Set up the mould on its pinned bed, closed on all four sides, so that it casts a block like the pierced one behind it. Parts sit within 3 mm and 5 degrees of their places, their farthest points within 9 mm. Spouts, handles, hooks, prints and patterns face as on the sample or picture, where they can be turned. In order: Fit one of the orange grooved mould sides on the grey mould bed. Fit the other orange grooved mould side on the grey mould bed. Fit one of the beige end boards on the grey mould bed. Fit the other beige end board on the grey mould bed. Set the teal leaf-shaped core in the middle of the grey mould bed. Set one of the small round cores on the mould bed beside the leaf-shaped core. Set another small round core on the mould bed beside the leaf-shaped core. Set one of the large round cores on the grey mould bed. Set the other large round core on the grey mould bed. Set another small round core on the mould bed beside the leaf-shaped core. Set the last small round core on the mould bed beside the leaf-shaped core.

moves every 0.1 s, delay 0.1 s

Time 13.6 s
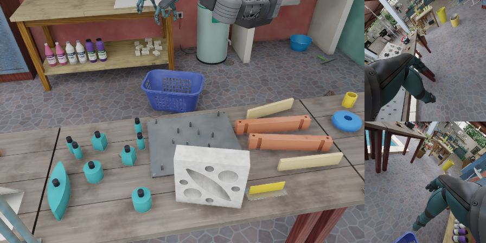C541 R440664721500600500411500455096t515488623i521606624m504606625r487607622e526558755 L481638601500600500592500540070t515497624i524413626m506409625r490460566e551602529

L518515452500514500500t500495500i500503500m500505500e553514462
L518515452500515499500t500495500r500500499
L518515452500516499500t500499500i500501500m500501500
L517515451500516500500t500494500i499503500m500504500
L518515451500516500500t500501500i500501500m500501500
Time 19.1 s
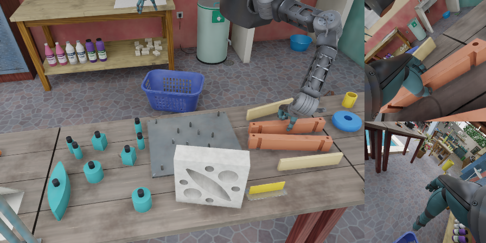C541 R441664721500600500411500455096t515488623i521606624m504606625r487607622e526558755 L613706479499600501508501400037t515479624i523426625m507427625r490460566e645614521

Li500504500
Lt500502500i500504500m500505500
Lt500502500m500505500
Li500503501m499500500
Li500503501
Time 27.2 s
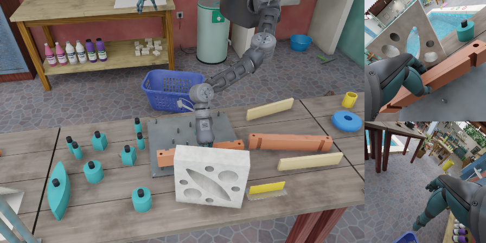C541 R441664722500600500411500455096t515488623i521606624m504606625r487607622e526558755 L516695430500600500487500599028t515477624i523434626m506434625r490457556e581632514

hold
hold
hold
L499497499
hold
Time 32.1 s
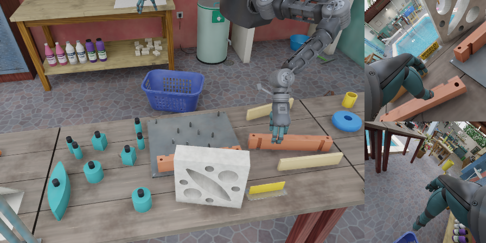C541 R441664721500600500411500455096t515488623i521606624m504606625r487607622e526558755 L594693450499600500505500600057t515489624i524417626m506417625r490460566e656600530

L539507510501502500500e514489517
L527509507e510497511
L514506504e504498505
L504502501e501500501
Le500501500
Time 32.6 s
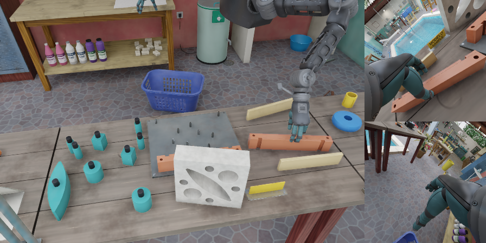C541 R441664722500600500411500455096t515488623i521606624m504606625r487607622e526558755 L610696455500600500507500600057t515489624i524417626m506417625r490460566e661597536

hold
hold
L500506500t500495500i500504500m500505500
L500513500
L500517500t500495500i500504500m500505500
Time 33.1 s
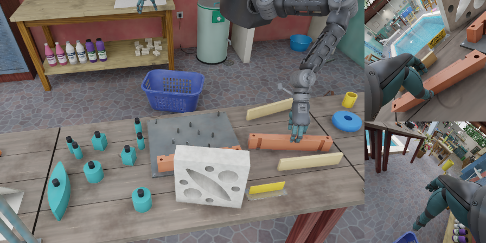C541 R441664721500600500411500455096t515488623i521606624m504606625r487607622e526558755 L610698454500600500507500600053t515487624i524419626m506419625r490460566e660598535

L500517500499500499500t500496500i500505500m500505500
L500517500t500496500i500505500m500505500
L500514500t500496500i500505500
L500508500t500494499i500504499m500503499r500500499
Lt500499500i500501500m500501500r500499500
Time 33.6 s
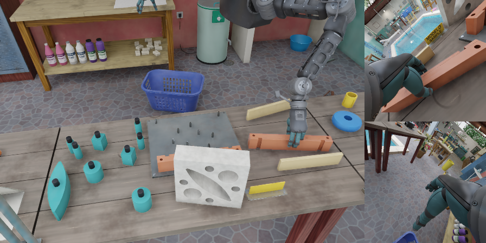C541 R440664721500600500411500455096t515488623i521606624m504606625r487607622e526558755 L610706454501600500507500600040t515481624i524426626m506426625r490460566e658602532

hold
Lr500500501
Lt500496500i500506500m500504500
Lm500505500
Lt500495500i500506500
Lt500501500i500506500m500505500
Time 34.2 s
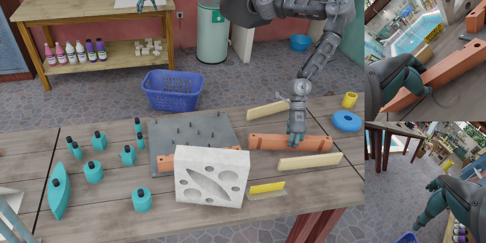C541 R440664721500600500411500455096t515488623i521606624m504606625r487607622e526558755 L610707454501600500507500600032t515478624i524431626m506430625r490460567e658602532

Lt500499500i500502500m500501500
Lt501489497i499506498m500504498r500500498
Lt502477494i499509497m500507497r500500497
Lt502471491i498513496m499511496
Lt502473492m499511496r500500497
Li498515496m499512496r500500497
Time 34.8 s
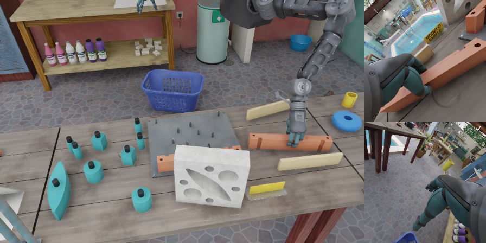C541 R441664721500600500411500455096t515488623i521606624m504606625r487607622e526558755 L610707454501600500507500600028t515476624i524433625m506432625r490460564e658602532

hold
Lr500500497
hold
L500499500r500499497
L500494500
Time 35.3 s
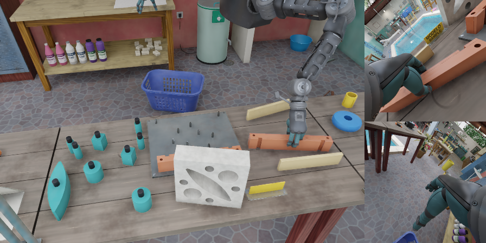C541 R440664721500600500411500455096t515488623i521606624m504606625r487607622e526558755 L610707454501600500507500600028t515476624i523433626m506433625r490460559e658602532

L499486501
L492474502t503473491r500499498
L483467505500499500500
L469470511500498500500
L456478517500498500500r500499499
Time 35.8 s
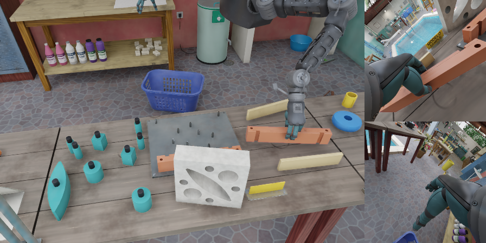C541 R441664721500600500411500455096t515488623i521606624m504606625r487607622e526558755 L603694458501600500506500600028t515476624i523433626m506433625r490458556e660598535

L450483519500497501500
L449486519500496500500
L449489519500496500500
L448491520500497500500
L449492520500497500500
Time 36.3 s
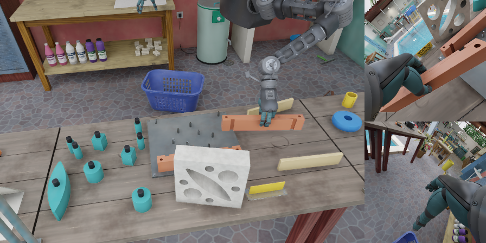C541 R441664721500600500411500455096t515488623i521606624m504606625r487607622e526558755 L575688469501600500500500600028t515476624i523433626m506433625r490457556e653604527

L449493519500497500500
L448493519500497500500
L448493520500496500500
L449494520500496501500
L449494519500497501500
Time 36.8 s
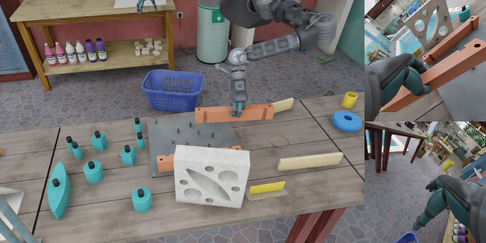C541 R440664722500600500411500455096t515488623i521606624m504606625r487607622e526558755 L548685480501600499493501600028t515476624i523433626m506433625r490457556e634616515

L449496519500497500500
L448498520500497500500e449521488
L448501520500497500500e447519492
L448503520500497500500e446519496
L451509520500497500500e447518500
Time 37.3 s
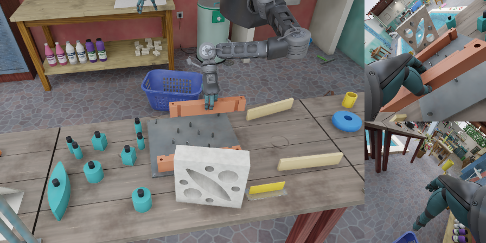C541 R440664721500600500411500455096t515488623i521606624m504606625r487607622e526558755 L520685491501600500487500599028t515476624i523433626m506433625r490457556e607628510

L454512518
L466516513
L479517508
L492511503
hold
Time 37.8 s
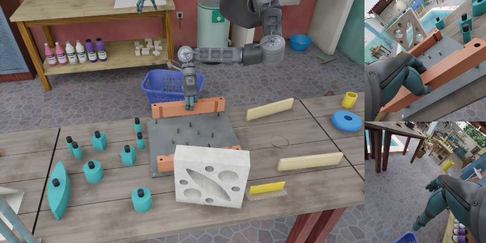C541 R441664722500600500411500455096t515488623i521606624m504606625r487607622e526558755 L504693498501600500485500599028t515476624i523433626m506433625r490457556e590635512

hold
L500498499
L500499500500499500500
hold
L499500500
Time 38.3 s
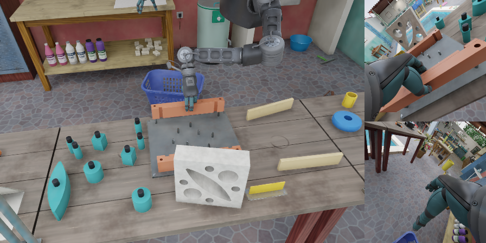C541 R441664722500600500411500455096t515488623i521606624m504606625r487607622e526558755 L505693497501600500485501599028t515476624i523433626m506433625r490457556e590635512

L499504499
L499508499
L499512499500500499500
L499514499
L499514500
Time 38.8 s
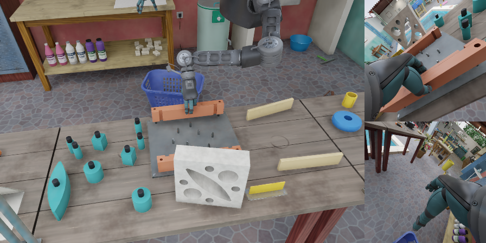C541 R441664721500600500411500455096t515488623i521606624m504606625r487607622e526558755 L504698497502600500484501599028t515476624i523433626m506433625r490457556e589637513

L500513500
L500512500
L500507500
L500502500
hold
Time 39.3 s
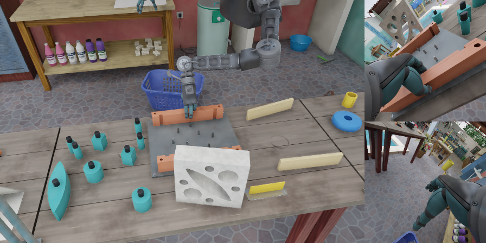C541 R441664721500600500411500455096t515488623i521606624m504606625r487607622e526558755 L504703497502600500485501599028t515476624i523433626m506433625r490457556e589639514

hold
L500500499t501486497i499508498m500506498
Lt500501500i500501500m500501500
L500499500t500502500i500498500m500498500
Lt500504500i500495500m500496500
Lt500506500i500490500m500491500r500501502
Lt500506500r500501505
Lt500503500i500496499m500496500r500501505
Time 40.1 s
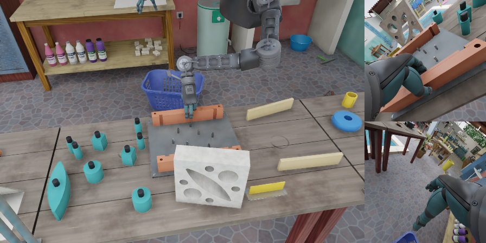C541 R440664721500600500411500455096t515488623i521606624m504606625r487607622e526558755 L504703497502600500484501599037t515480624i523428626m506428625r490457556e589639514

L500498500r500501506
L500489500t500499500r500501505
L499476500r500501505e501489497
L499463500e501485496
L500456500e502485496
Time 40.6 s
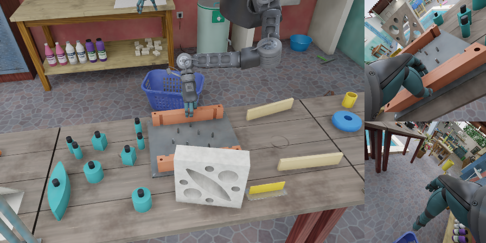C541 R441664721500600500411500455096t515488623i521606624m504606625r487607622e526558755 L504696497502600500484501599044t515483624i523424625m506424625r490460565e589635513

L500462500e501488497
L500472500
L500485500
hold
hold
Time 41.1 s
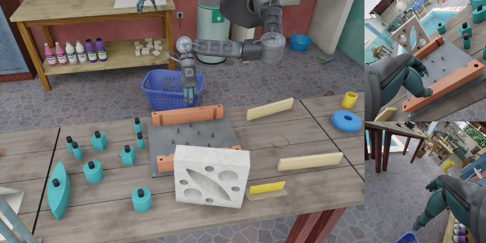C541 R440664721500600500411500455096t515488623i521606624m504606625r487607622e526558755 L504681497502600500485501599044t515483624i523424625m506424625r490460566e590631512

B500500501
B506498508
B516495522
B527491537
B537487550
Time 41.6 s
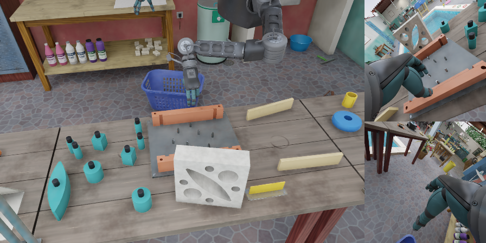C541 R430664712500600500414500449096t515488623i521606624m504606625r487607622e513558751 L507681492502600500479501598044t515483624i523424625m506424625r490460566e592631511

B545483561
B549479568
B550476571
B548473570
B543472566
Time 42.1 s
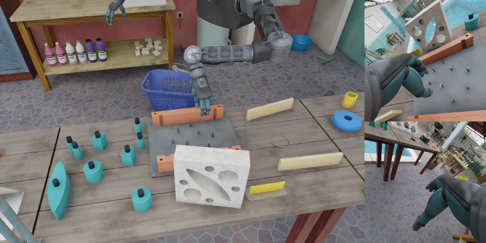C541 R391664668500600500429500429096t515488623i521606624m504606625r487607622e462558727 L521681474502600500455501589044t515483624i523424625m506424625r490460566e598631515

B537474559
B529478548
B520483535
B510490519
hold
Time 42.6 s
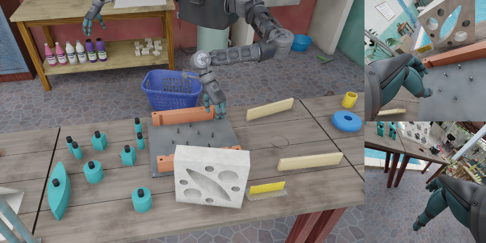C541 R371664639500600500441500419096t515488623i521606624m504606625r487607622e432558709 L530681469501600500441501581044t515483624i523424625m506424625r490460566e601631521

hold
hold
hold
hold
hold
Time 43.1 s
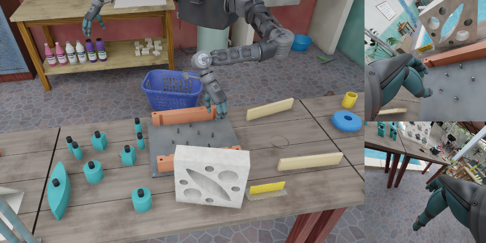C541 R372664640500600500441500419096t515488623i521606624m504606625r487607622e433558709 L531681469502600501441501581044t515483624i523424625m506424625r490460566e601631521

hold
L511501495t500498500m500501500
L523503490500501500500t501489499i500504500m500505499r500500498
L536505485500504500500t500496499i500501500m500502499r500500499
L543506481500507500500t501487497i500507499m500507498r500500498
L547506479500508500500t500503501i500501501m500500501r500500501
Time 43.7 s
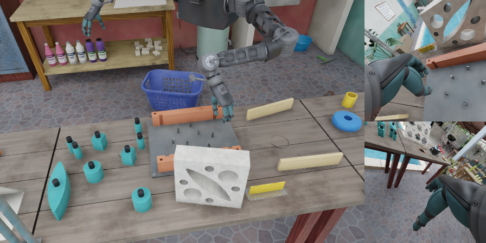C541 R372664640500600500441500419096t515488623i521606624m504606625r487607622e433558709 L542683464502600500445501583034t515476624i523426625m506427624r490460565e611629525

L548506480500508501500
L548506480500508501500i500498501
L548506479500509500500
L548506479499509500500
L548506479499508500500
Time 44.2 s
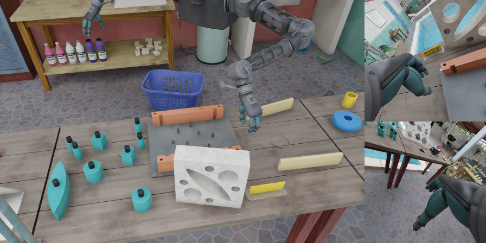C541 R372664640500600500441500419096t515488623i521606624m504606625r487607622e433558709 L568686453501600501459500591036t515479625i523427626m506428626r490460566e627624534

L549507479500508500500
L548506479500509501500
L548506479500509501500
L548506479500508500500
L548507479500508500500
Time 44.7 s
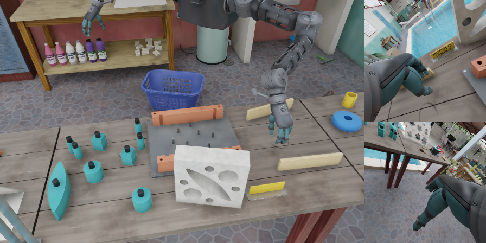C541 R372664640500600500441500419096t515488623i521606624m504606625r487607622e433558709 L594690441500600501474500597036t515479625i523427626m506427626r490460566e634620540

L548506479499508500500
L547507480499508500500
L543508482500507500500
L534509485500504500500
L524509490499502500500
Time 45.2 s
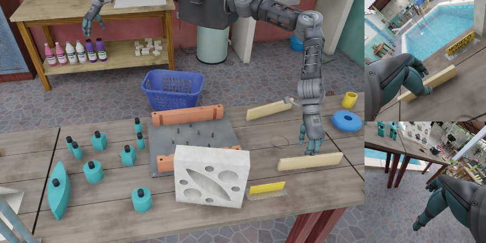C541 R372664640500600500441500419096t515488623i521606624m504606625r487607622e433558709 L618693430500600500487500599036t515479625i523427626m506427626r490460566e633622539

L512507495
hold
hold
hold
L500507500t500493500i500506500m500506500
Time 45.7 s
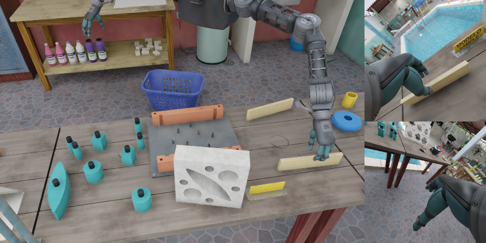C541 R372664640500600500441500419096t515488623i521606624m504606625r487607622e433558709 L622696427499600499489501599036t515479625i523427626m506427626r490460566e632623538

L500514500501500500500
L499518501t500493500i500506500e494502494
L499518501t500498499i500502499m500501499e495502497
L500515500t500492498i500505499m500504499r500500499
L501515501501500499500t500500499i500501500m500501500r500500501
